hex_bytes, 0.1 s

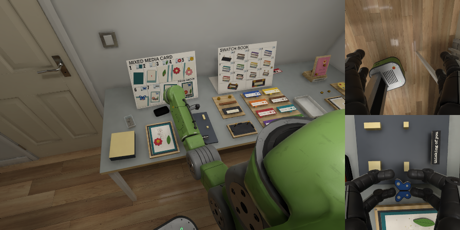R 90 725 521, 33 94 6, 18 1 -98, 18, tips 18 -19 129, 18 15 129, -18 20 131, -18 -20 131. L -605 600 -12, -7 100 6, -9 -6 99, 126, tips 18 74 147, 18 -74 147, -18 -74 147, -18 74 147. Base. Head -27 51. Camera 1586, 0 78 63, 100 0 0

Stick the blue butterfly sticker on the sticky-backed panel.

6ED7B87BC8198077FEDAB8008008008008008008008008008008008008047FE803800800800000800800800800800800800800800800800800800800800800800
